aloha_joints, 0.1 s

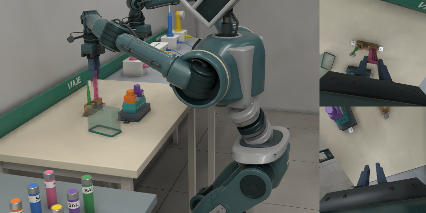R joints 138 32 -126 93 -51 84 138, 459 -179 183, -1 0 -100, 100 -4 -1, 19. L joints 113 1 -108 51 -61 92 52, 556 12 145, 0 0 -100, 10 -100 0, 29. Torso joints 292. Base. Camera -419 1525 617, 40 -86 -33, -91 -41 -3
[1.980, 0.023, -1.893, 0.896, -1.064, 1.600, 0.913, 0.27, 2.413, 0.563, -2.204, 1.625, -0.888, 1.471, 2.405, 0.17, 0.292, 0.000, 0.000, 0.000]

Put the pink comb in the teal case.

[2.086, 0.064, -1.844, 0.967, -1.020, 1.682, 0.962, 0.23, 2.413, 0.563, -2.204, 1.626, -0.887, 1.471, 2.407, 0.17, 0.292, 0.000, 0.000, 0.000]
